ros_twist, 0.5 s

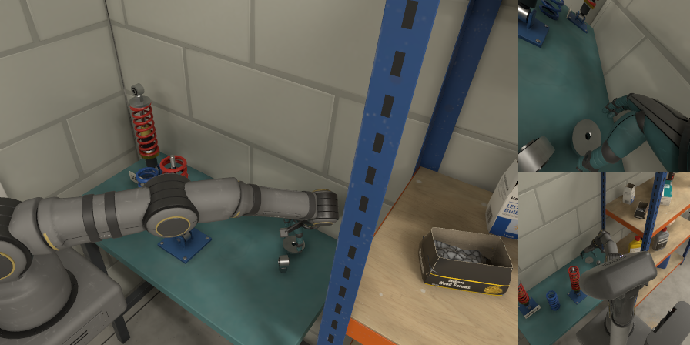R 569 -242 47, 0 0 -100, 64 77 0, 75, tips 13 -4 104, 18 83 105, 3 83 105. Base. Camera -43 -564 785, 64 46 -62, 59 -81 1

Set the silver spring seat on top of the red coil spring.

twist: {linear: {x: 0.000, y: 0.000, z: -0.046}, angular: {x: 0.00, y: 0.00, z: 0.00}}
gripper: {position: 0.075}
thumb: {thumb_x: 0.000, thumb_y: 0.000, thumb_z: 0.000}
index: {index_x: 0.000, index_y: 0.000, index_z: 0.000}
middle: {middle_x: 0.000, middle_y: 0.000, middle_z: 0.000}
cmd_vel: {linear: {x: 0.000, y: 0.000}, angular: {z: 0.000}}
